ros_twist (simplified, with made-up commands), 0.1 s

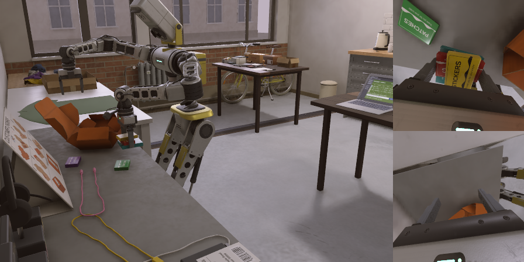R 530 -241 201, 0 0 -100, -100 0 0, 90. L 402 317 64, 0 0 -100, 0 -100 0, 90. Base. Camera 771 1696 563, -43 -85 -31, -89 46 -2

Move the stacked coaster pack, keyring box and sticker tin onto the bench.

right_twist: {linear: {x: 0.000, y: 0.000, z: 0.000}, angular: {x: 0.00, y: 0.00, z: 0.00}}
right_gripper: {position: 0.090}
left_twist: {linear: {x: -0.002, y: 0.003, z: -0.135}, angular: {x: 0.00, y: 0.00, z: 0.00}}
left_gripper: {position: 0.087}
cmd_vel: {linear: {x: 0.000, y: 0.000}, angular: {z: 0.00}}
